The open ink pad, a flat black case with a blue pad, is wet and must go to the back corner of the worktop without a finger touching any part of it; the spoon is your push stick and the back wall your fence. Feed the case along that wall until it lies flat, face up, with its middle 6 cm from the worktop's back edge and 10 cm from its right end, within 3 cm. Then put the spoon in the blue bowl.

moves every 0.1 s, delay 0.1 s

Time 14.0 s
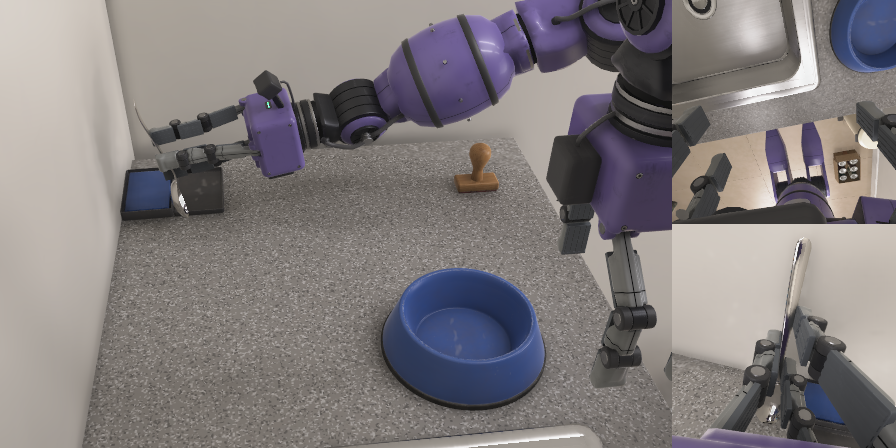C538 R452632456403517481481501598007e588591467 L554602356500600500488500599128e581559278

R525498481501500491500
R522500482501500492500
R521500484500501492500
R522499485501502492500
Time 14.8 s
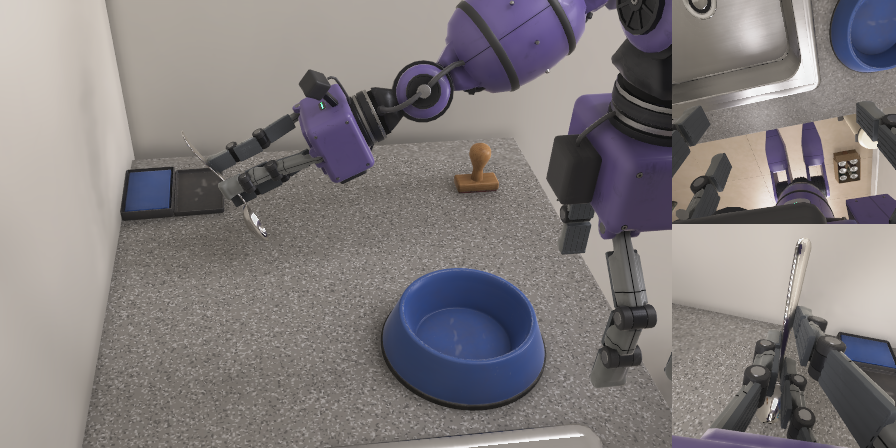C538 R474631440411542484484505599007e601567466 L554602356500600500488500599128e581559278

R537496479502504486500
R527495486502504490500e511467469
R515498494501503494500e508487489
R509500497500501496500e506496500
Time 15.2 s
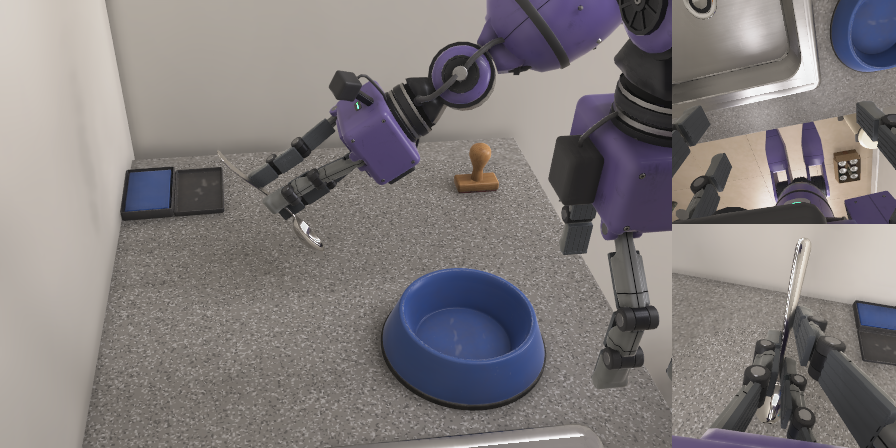C538 R487630432418556489490505599007e606549451 L554602355500600500488500599128e581559278

R508499496501501497500e506497501
R508498494501501497500e505497501
R509499494501501497500e505498502
R509499495500501496500e506499503
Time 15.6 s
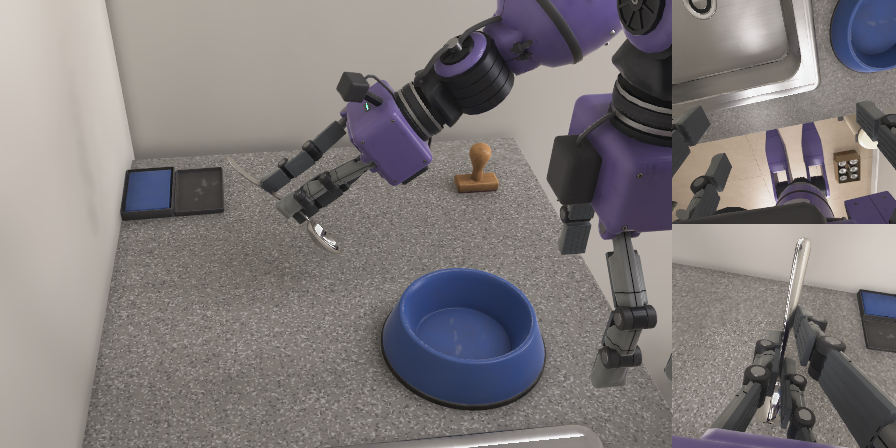C538 R491630430421560490491505599007e609548451 L554602355500600500488500599128e581559278

R509501495500501496500e505498501
R509500494500500497500e505496498
R516499489501501494500e508494498
R531498481501503489500e514497506
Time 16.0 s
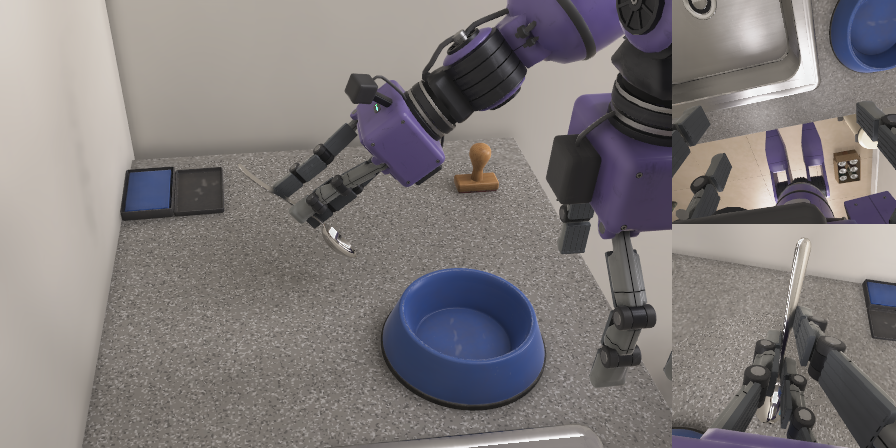C538 R495630427424564491493505600007e611547452 L554602356500600500488500599128e581559278

R542498473502504485500e516504516
R547499470502504484500e511511521
R546499470502504484500e504513519
R544498471502504484500e498512514
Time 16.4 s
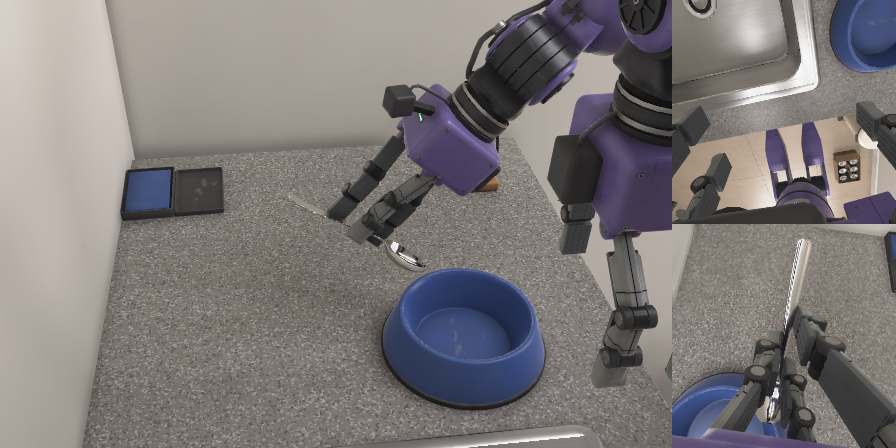C538 R513629416439579497499503600007e617548457 L554602356500600500488500599128e581559278

R541501474502504485500e492511509
R533507480502503488500e489511506
R521512487501502492500e488511504
R510513494500502496500e490510504
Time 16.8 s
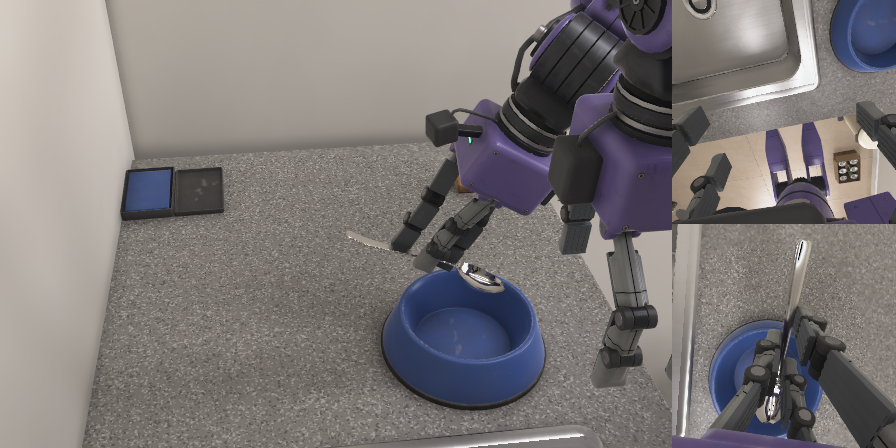C538 R529630406455589502505500600007e615552461 L554602355500600500488500599128e581559278

R503510498e493507503
hold
hold
R500500500
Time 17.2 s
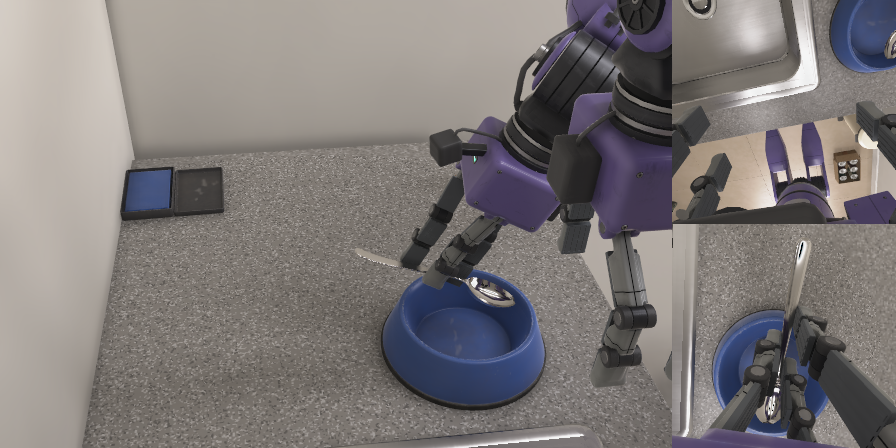C538 R530634405457590503506500600007e612555462 L554602356500600500488500599128e581559278

hold
R500504500
R500510500e494508505
R500517500e491512506
R499523501
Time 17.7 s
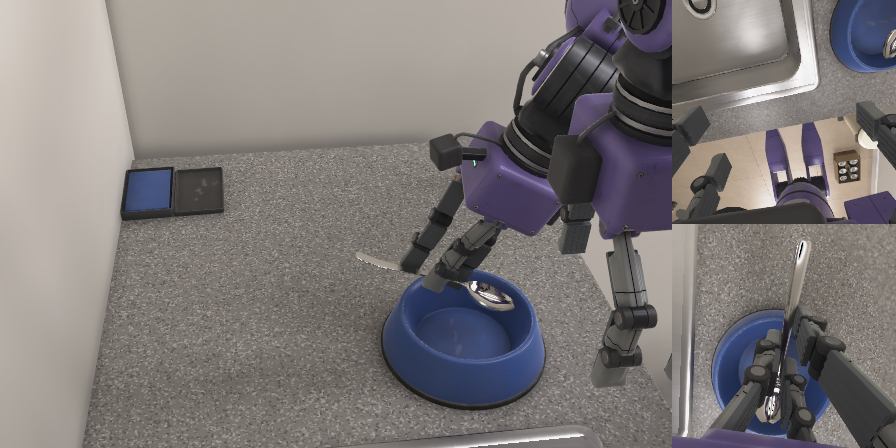C538 R530636404457590503506500600007e611556463 L554602355500600500488500599128e581559278

R500524500
R501519500
R500513500
R500509500
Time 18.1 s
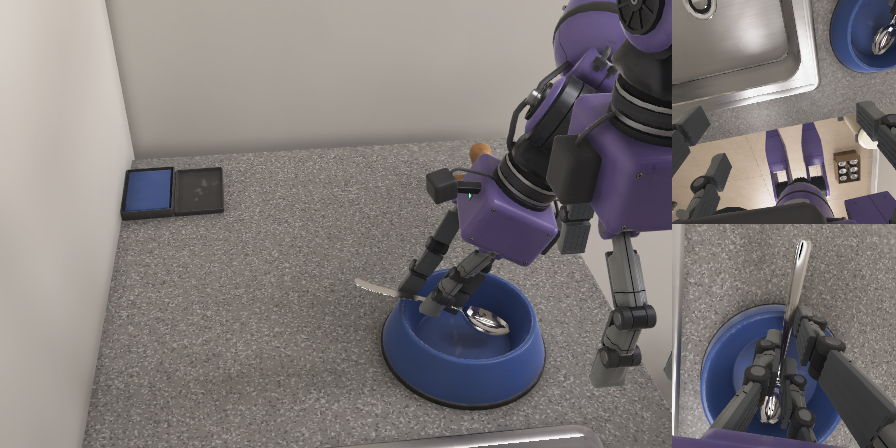C538 R530645405457590503506500600007e607558463 L554602356500600500488500599128e581559278

R500505500
hold
hold
R500500500500500499524
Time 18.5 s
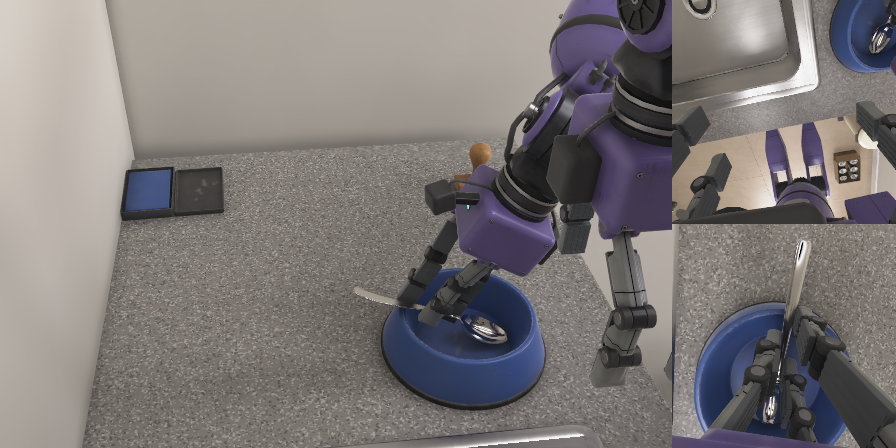C538 R530648405457590503506500600007e606558462 L554602356500600500488500599128e581559278

hold
R500500500500500500500
hold
hold
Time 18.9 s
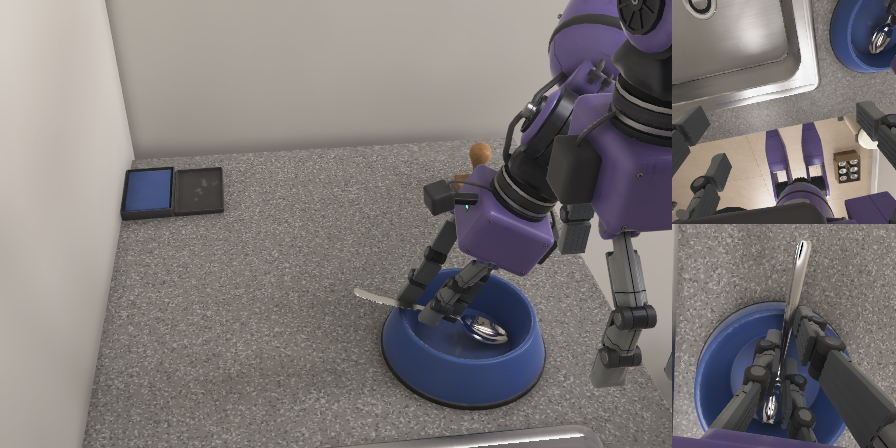C538 R530648405457590503506500600010e606558462 L554602356500600500488500599128e581559278

hold
hold
R502496500
R504491500500500500529
